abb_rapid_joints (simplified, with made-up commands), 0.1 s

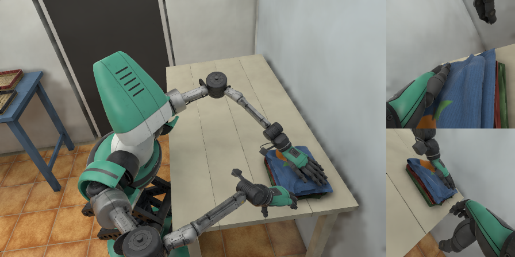R joints 120 41 -100 95 90 -47 11, 629 -58 887, 9 3 -100, 71 70 8, 76, tips 15 3 125, 21 93 126, 4 95 125, -13 95 122, -27 94 107. L joints 120 44 -119 85 85 -24 22, 705 162 805, 18 -10 -98, -87 45 -20, 30, tips 55 -104 74, 27 -143 97, 4 -154 102, -18 -145 97, -40 -122 85. Torso joints 129. Base. Camera 606 -648 1751, -29 71 -65, 95 29 -11
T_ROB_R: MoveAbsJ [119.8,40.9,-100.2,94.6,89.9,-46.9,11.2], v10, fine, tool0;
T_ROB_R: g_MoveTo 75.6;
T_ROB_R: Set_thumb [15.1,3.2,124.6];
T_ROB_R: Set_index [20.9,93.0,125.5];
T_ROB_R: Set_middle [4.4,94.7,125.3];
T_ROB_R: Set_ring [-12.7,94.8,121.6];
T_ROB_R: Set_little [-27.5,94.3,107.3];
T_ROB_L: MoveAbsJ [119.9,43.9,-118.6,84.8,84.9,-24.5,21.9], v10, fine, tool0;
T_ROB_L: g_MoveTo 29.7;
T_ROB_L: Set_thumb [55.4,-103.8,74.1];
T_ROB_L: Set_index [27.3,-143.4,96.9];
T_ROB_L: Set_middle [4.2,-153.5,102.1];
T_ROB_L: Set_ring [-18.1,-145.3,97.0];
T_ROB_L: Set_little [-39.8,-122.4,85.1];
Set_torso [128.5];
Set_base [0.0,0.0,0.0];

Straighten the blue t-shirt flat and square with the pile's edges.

T_ROB_R: MoveAbsJ [119.3,38.0,-99.2,91.6,91.5,-47.6,9.7], v150, fine, tool0;
T_ROB_R: g_MoveTo 56.4;
T_ROB_R: Set_thumb [15.1,14.2,124.6];
T_ROB_R: Set_index [21.0,82.0,125.5];
T_ROB_R: Set_middle [4.4,82.7,125.3];
T_ROB_R: Set_ring [-12.7,82.8,121.6];
T_ROB_R: Set_little [-27.5,84.3,109.3];
T_ROB_L: MoveAbsJ [119.6,43.7,-118.6,84.5,84.9,-24.4,21.9], v20, fine, tool0;
T_ROB_L: g_MoveTo 29.5;
T_ROB_L: Set_thumb [55.4,-103.7,74.1];
T_ROB_L: Set_index [26.3,-143.3,97.0];
T_ROB_L: Set_middle [4.2,-153.4,102.3];
Set_base [0.1,-0.1,0.0];
